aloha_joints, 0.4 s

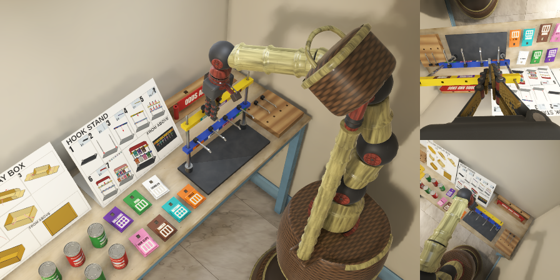R joints -31 -9 19 95 -3 68 20, 458 242 322, 13 2 -99, -21 98 -1, 5. Torso joints 59. Base. Camera -422 840 1481, 52 -35 -78, -54 -84 1
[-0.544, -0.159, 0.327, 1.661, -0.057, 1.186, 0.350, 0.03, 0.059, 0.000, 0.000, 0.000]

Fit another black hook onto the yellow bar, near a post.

[-0.522, -0.119, 0.326, 1.635, -0.024, 1.221, 0.318, 0.00, 0.059, 0.000, 0.000, 0.000]
